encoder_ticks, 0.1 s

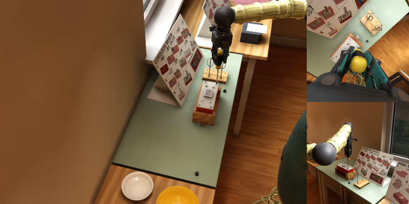R joints 113 74 82 121 -77 -100 102, 579 -389 274, 0 -1 -100, -81 -59 1, 31. Torso joints 627. Base. Camera 286 888 1393, 31 -60 -74, -91 -42 -4
3337,2889,2984,3425,1169,913,3206,31,627,0,0,2048

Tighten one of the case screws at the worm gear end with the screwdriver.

3349,2891,2964,3426,1174,914,3509,22,626,0,0,2048
